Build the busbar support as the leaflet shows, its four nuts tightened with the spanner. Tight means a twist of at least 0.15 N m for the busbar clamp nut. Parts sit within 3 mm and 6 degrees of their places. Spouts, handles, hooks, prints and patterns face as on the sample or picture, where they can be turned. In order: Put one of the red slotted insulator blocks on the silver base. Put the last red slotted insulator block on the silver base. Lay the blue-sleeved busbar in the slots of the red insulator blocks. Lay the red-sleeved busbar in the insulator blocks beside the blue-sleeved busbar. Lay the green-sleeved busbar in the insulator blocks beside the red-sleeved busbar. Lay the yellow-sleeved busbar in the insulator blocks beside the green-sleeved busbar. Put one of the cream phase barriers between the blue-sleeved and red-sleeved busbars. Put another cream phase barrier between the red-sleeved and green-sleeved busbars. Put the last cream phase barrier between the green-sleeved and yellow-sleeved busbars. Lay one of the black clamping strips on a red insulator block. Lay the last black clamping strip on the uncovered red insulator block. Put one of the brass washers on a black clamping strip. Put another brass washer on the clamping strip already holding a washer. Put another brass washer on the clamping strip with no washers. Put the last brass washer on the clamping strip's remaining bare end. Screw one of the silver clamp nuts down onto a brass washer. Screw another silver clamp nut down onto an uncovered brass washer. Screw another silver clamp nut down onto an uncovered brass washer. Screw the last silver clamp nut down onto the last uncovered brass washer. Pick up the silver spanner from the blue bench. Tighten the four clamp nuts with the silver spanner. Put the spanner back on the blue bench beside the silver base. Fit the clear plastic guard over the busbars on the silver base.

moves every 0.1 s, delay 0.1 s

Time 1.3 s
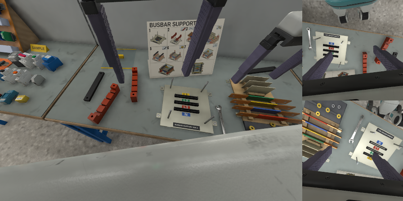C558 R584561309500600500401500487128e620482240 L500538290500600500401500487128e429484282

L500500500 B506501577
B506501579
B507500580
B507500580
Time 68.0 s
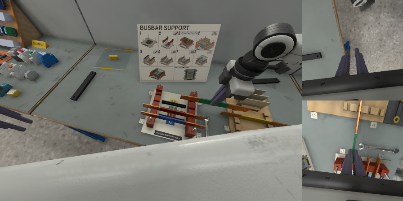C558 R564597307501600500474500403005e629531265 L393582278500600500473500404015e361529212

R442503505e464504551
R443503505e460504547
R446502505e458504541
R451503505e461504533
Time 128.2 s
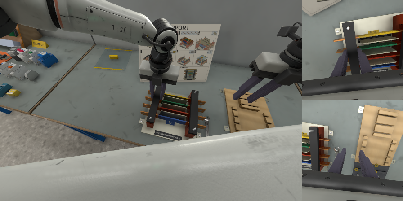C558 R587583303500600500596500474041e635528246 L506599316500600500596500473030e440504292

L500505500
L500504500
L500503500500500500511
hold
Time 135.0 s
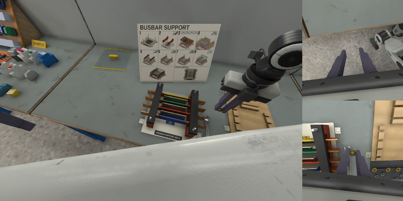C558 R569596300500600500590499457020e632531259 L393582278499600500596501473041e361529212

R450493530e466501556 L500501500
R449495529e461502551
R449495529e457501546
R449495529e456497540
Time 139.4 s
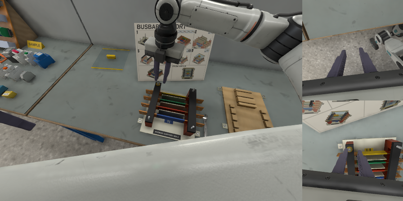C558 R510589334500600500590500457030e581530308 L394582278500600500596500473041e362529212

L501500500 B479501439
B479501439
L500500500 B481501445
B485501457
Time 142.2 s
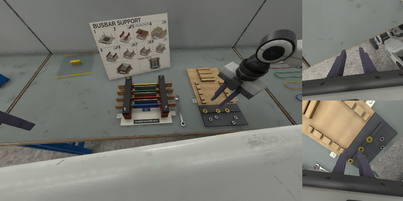C558 R578602309499600500549501413030e631532260 L394581278500600500596500473041e361529212

R534514488500508499500
R520511494500505499500
R509506497
R502502499499501500500
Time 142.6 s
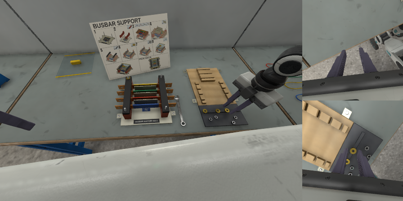C558 R591608304500600500539500408030e635529245 L394581278500600500596500473041e361529212

R500500500
R500500500500500500500
hold
hold
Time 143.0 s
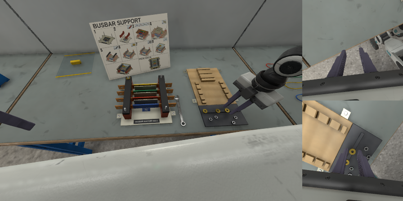C558 R591608304500600500538500408030e635529245 L394581278500600500596500473041e361529212

R500502500
R500504501
R499505501
R500505500
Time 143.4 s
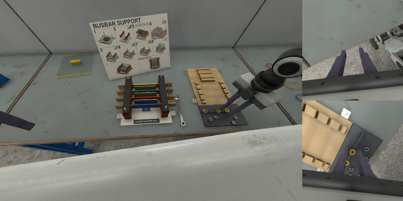C558 R591609305500600500538500408030e635529245 L394581278500600500596500473041e361529212

R500504500
R500504500
hold
hold
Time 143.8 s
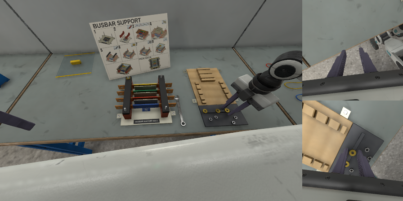C558 R591611304500600500538500408030e635529245 L394581278500600500596500473041e361529212

R500500500500500500470
hold
hold
hold
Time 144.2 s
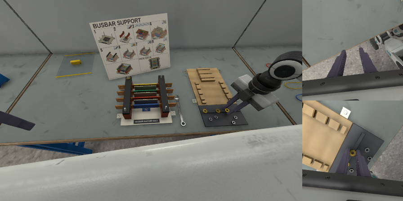C558 R591611304500600500538500408019e635529245 L394581278500600500596500473041e361529212

hold
hold
R500492500
R497484500
R481480499
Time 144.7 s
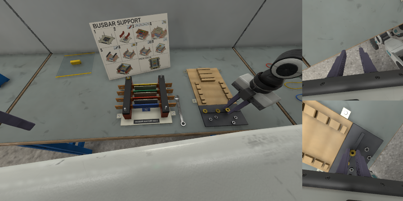C558 R591609305500600500538500408019e635529245 L394581278500600500596500473041e361529212

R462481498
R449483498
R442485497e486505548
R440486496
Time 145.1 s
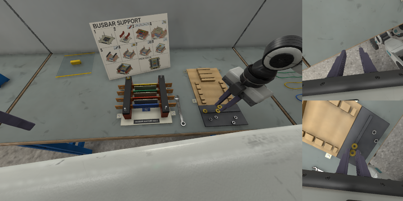C558 R573601304500600500538500408019e633531255 L394581278500600500596500473041e361529212

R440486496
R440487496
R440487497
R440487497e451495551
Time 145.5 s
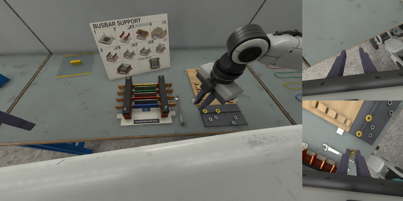C558 R546595302501600500538500408019e621533280 L394582278499600500596500473041e361529212

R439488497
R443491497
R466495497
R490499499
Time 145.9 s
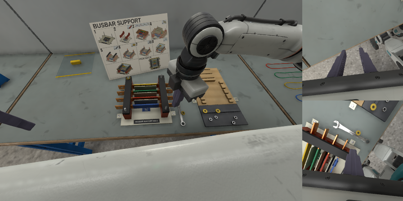C558 R522590301501600500538499408000e598531301 L394582278499600500596500473041e362529212

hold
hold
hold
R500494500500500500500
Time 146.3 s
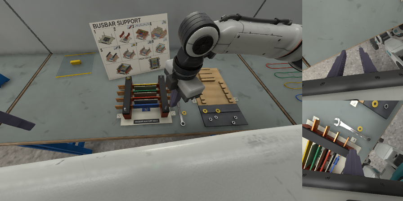C558 R521590301500600500538500408000e595531302 L394582278500600500596500473041e361529212

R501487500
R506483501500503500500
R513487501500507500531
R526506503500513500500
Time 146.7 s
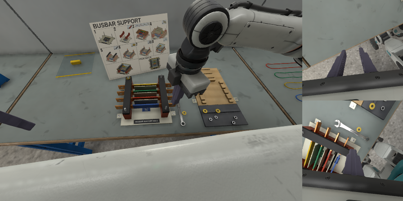C558 R523585302500600500535500406000e596529302 L394582278500600500596500473041e361529212

R536526505500518500500
R537538504500518500500
R531541503500516500500
R518541502500510500500
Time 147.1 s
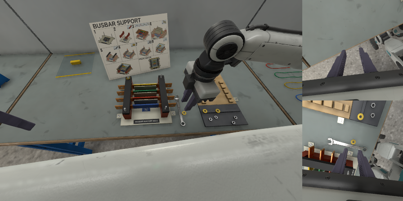C558 R537597303500600500510500401031e610533292 L393581278500600500596500473041e361529212

R507538501
R502528501500501499500
R501518500
R500508500
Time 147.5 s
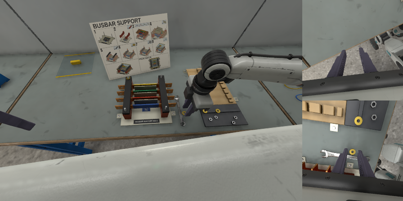C558 R541611304500600500504500400031e614540287 L394582278500600500596500473041e361529212

R499502500
hold
hold
R500500500
R500502500
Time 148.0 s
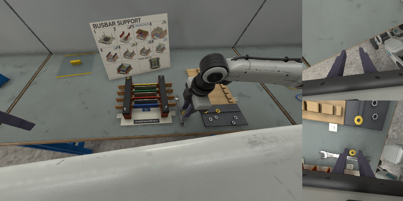C558 R541612303500600500504500400031e614541287 L394582278500600500596500473041e361529212

R500504500
R500505500e501499500
R500505500e501499500
R501504500e501501499
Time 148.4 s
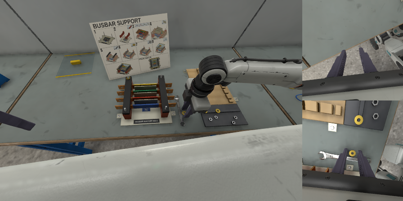C558 R541614303500600500504500400031e613541287 L394582278500600500596500473041e361529212

R500504500e500501500
hold
R500501500
R500500500500499500469
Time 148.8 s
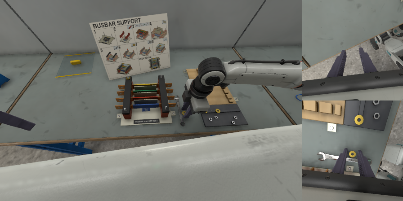C558 R541616303500600500504500400031e613541287 L394582278500600500596500473041e361529212

hold
R500500500
hold
hold
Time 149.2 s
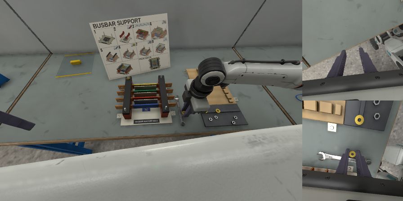C558 R541616303500600500505500400020e613541287 L394581278500600500596500473041e361529212

hold
R500492500
R500481500
R498467500
R493458499
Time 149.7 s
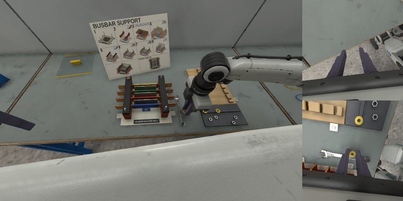C558 R541610303500600500505500400020e614540287 L394581278500600500596500473041e361529212

R477458498
R459463497500500500500
R447474496e448487537
R441484496e443489534
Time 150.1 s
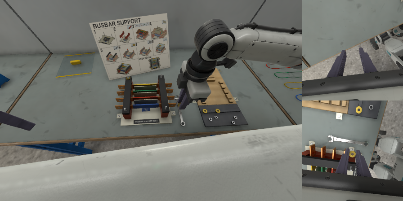C558 R527592303500600500505500400020e605534296 L394581278499600500596500473041e361529212

R439492496
R438497495
R437500495
R437500496
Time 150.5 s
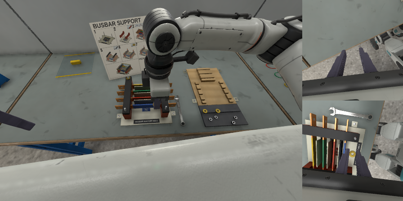C558 R504589301501600500505500400020e577530309 L394581278499600500596501473041e361529212

R440501496
R446502496
R462506498e466499497
R479509500
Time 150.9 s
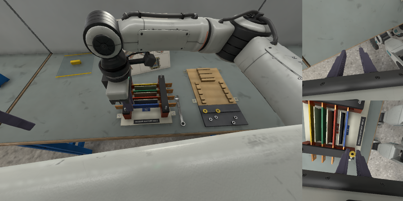C558 R476589299501600500505500400020e551530311 L394582278499600500596501473041e361529212

R492507501
hold
hold
R500500500
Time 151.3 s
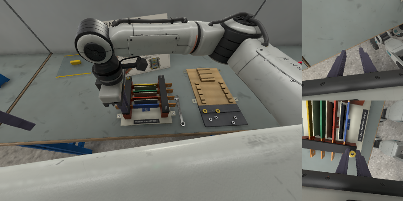C558 R472592299500600500505500400020e546531310 L394582278500600500596500473041e361529212

hold
R500502500
R501504500
R501505501
R500505501
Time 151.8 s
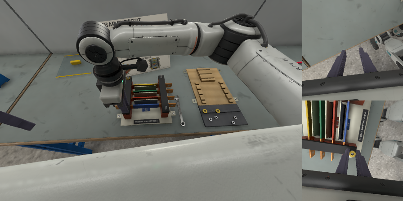C558 R472593299500600500505500400020e546531311 L394582278500600500596500473041e361529212

R500505500
R500506500
R500506500
R500505500
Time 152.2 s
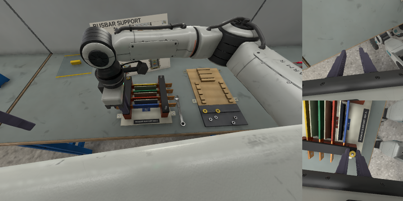C558 R472595299500600500505500400020e547532311 L394582278500600500596500473041e361529212

R500505500
R500505500500500500510
hold
hold
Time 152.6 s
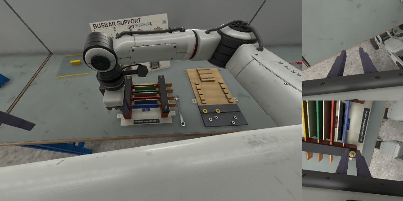C558 R472597299500600500505500400020e547534310 L394582278500600500596500473041e361529212

hold
hold
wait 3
R500493500
R501485500
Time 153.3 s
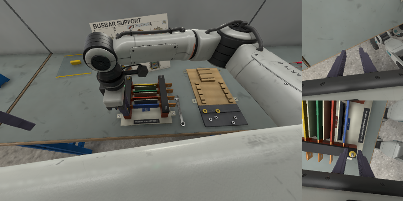C558 R472597299500600500505500400030e547534310 L394582278500600500596500473041e361529212

R508478500
R518477501
R536486503
R551497503
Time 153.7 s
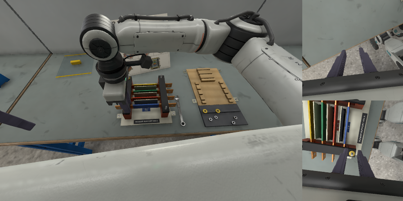C558 R476589299500600500505500400030e550530311 L394582278500600500596500473041e361529212

R558502503e559500498
R558503503e559500493
R558503503
R559504503
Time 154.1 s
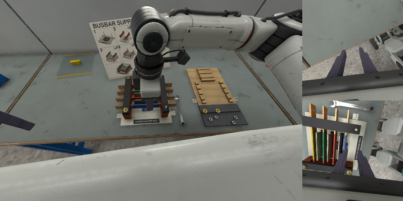C558 R500588300499600501505501400030e575529310 L394581278500600500596500473041e361529212

R559507503
R558511503
R557514504
R557515503
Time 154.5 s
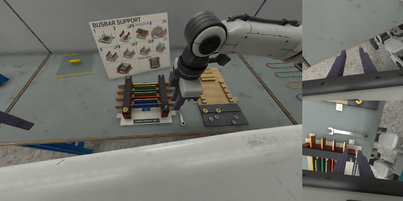C558 R526591302499600501505501400030e601532298 L394581278500600500596500473041e361529212

R556516503e546499454
R556517503
R556517503
R555516503
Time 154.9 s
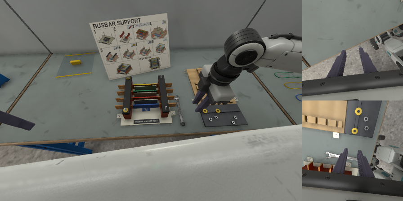C558 R552599303499600500505500400030e623534277 L394582278500600500596500473041e361529212

R552515503
R547515503
R534513502500501499500
R519509501
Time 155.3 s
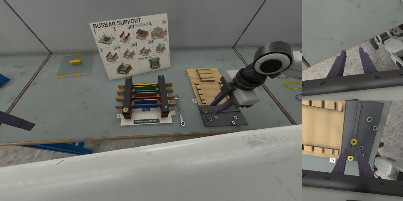C558 R575606304500600500505500400030e633532256 L394582278500600500596500473041e361529212

R508505501
hold
R500500500500500500500
hold
